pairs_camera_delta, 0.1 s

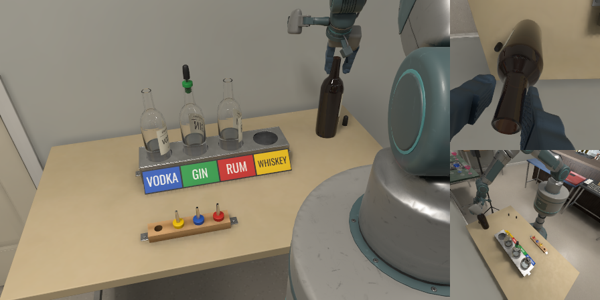R 328 -255 1105, 8 52 85, -99 -8 15, 36. Base. Camera 717, -5 -80 -60

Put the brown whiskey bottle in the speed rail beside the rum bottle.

position x=+0 y=+0 z=+0 grip=-36 | base forward=+0 left=+0 turn_left=+0.0
